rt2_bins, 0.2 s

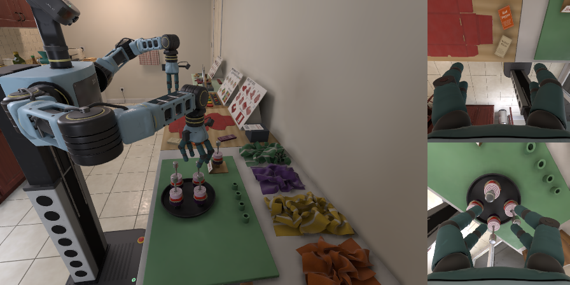R 486 -187 1049, 1 0 -100, 70 -71 1, 52, tips 19 -35 131, 19 33 131, -19 30 131, -19 -29 131. L 402 305 1169, 0 0 -100, 0 -100 0, 112, tips 19 66 131, 19 -66 131, -19 -66 131, -19 66 131. Base. Camera 455 -787 1444, 13 87 -48, 99 -14 2

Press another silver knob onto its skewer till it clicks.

0 132 109 112 128 128 128 118 128 128 128 128 128 128 128 128 128 128 128 128 128 128 128 128 128 128 0 128 128 128 128 128 128 128 128 128 128 128 128 128 128 128
